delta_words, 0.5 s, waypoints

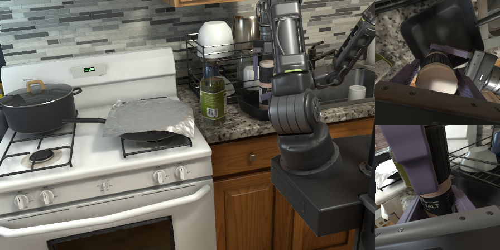R 269 490 1357, -93 30 23, 24 0 97, 59. L 282 417 1353, 0 100 -1, 97 0 -23, 80. Camera 581, -3 41 91, 100 7 0

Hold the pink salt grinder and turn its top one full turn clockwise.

R right 0 tipaway 0 close 10 L left 1 ccw 10 close 48
